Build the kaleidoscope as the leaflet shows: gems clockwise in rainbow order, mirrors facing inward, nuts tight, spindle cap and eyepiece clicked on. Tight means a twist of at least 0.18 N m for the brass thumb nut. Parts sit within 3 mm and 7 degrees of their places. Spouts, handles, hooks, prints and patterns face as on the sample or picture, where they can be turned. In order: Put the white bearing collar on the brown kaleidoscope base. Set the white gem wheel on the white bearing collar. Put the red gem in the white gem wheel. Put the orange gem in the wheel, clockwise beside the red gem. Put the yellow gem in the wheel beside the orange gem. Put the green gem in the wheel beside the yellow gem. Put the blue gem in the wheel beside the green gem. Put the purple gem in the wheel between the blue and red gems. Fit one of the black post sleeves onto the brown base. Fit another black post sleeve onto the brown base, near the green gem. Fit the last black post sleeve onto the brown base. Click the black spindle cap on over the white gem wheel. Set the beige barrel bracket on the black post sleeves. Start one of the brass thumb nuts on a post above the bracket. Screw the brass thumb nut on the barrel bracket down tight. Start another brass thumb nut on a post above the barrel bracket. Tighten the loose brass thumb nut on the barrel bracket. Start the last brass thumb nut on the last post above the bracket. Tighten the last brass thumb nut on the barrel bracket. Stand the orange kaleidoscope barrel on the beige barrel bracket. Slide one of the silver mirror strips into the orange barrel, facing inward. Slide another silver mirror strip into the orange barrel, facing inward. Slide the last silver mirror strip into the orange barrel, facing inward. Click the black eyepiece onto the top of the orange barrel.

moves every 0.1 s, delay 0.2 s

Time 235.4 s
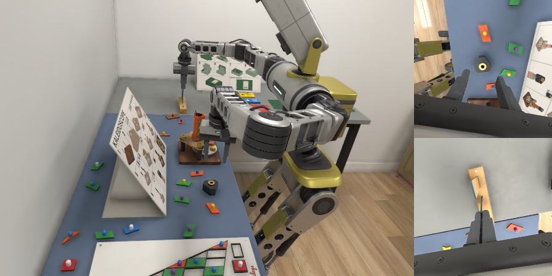C529 R479638627500600500599500512001e550580613 L516632450500600500401500511049e533568381

R507470470500485500500
R511472454500477500500
R513474445499473500500
R513476442499471499500
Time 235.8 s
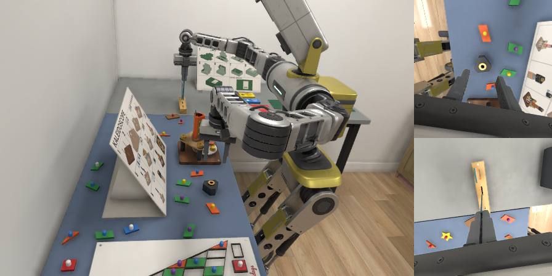C529 R480625621500600500597500524001e552579614 L516632450500600500401500511049e533568381

R514479442500471499500
R514480441500470500500
R514479440499470500500
R513479440499470499500e481490492
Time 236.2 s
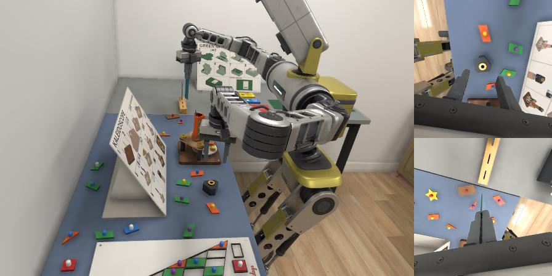C529 R486615597500600501579500561001e553578614 L516632450500600500401500511049e533568381

R513479441499471499500
R514479441499471499500
R514480440499470499500
R514479440500470499500
